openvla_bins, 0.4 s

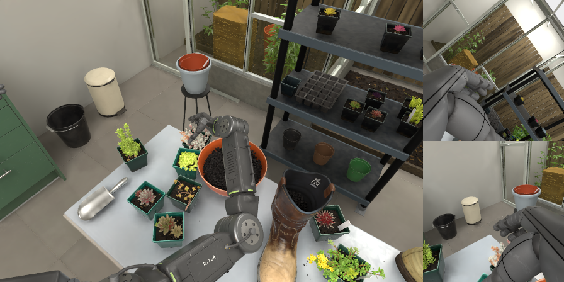R -71 -39 941, -71 44 54, 0 -77 63, 81, tips 13 -10 103, 18 89 104, 3 90 105, -11 90 102, -24 88 86. L -510 -106 614, 99 -15 1, 11 65 -75, 81, tips 13 10 103, 18 -89 104, 3 -89 105, -11 -90 102, -24 -88 86. Camera 1672, -1 -67 -74

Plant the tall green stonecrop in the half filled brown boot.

47 135 158 122 109 134 255 128 128 128 128 128 128 128 128 128 128 128 128 128 128 128 128 128 128 128 128 128 255 128 128 128 128 128 128 128 128 128 128 128 128 128 128 128
